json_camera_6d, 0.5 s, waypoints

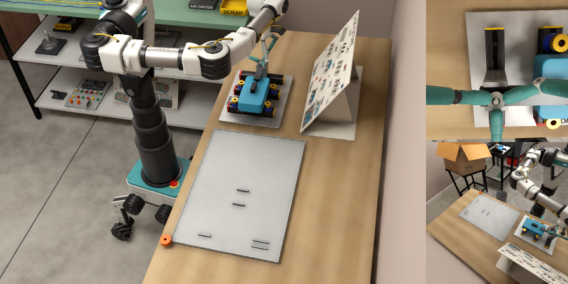R 190 -295 2033, 9 69 72, -73 54 -42, 16, tips 0 -14 166, 12 7 167, -13 7 167. Base. Camera 1375, -9 -68 -72
{"arm": {"position": [0.190, -0.295, 2.033], "rotation": [0.673, 0.489, -0.555, -0.733, 0.537, -0.417], "gripper": 0.016, "thumb": [0.000, -0.014, 0.166], "index": [0.012, 0.007, 0.167], "middle": [-0.013, 0.007, 0.167]}, "base": [0.000, 0.000, 0.000]}

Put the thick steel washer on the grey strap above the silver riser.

{"arm": {"position": [0.190, -0.293, 2.036], "rotation": [0.673, 0.488, -0.555, -0.733, 0.537, -0.417], "gripper": 0.001, "thumb": [0.000, -0.007, 0.163], "index": [0.003, 0.000, 0.162], "middle": [-0.003, 0.003, 0.162]}, "base": [0.000, 0.000, 0.000]}
